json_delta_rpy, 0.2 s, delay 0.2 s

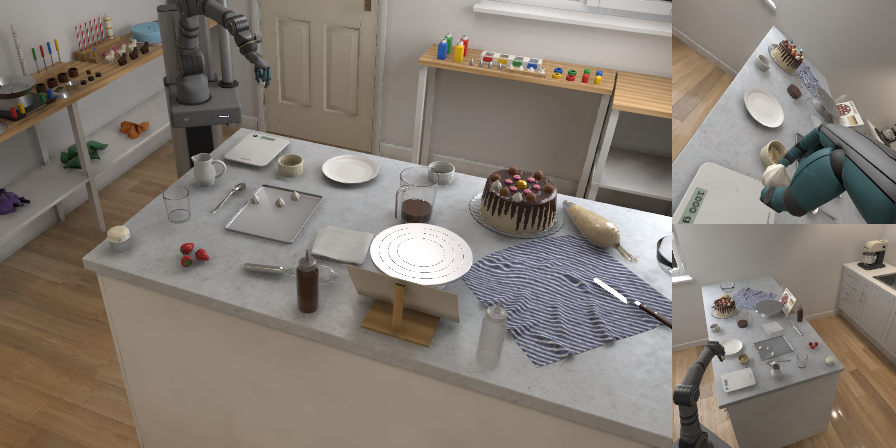R 488 242 247, 0 0 -100, 85 52 0, 14, tips 13 21 104, 13 57 105, 5 38 54. Base. Camera 2691 -36 1162, -80 20 -57, 24 97 1

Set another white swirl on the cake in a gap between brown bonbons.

{"arm": {"position": {"x": 0.3, "y": -0.4, "z": 0.0}, "grip": 0.00}, "base": {"forward": -17.6, "left": 30.3, "turn_left": -2.7}}
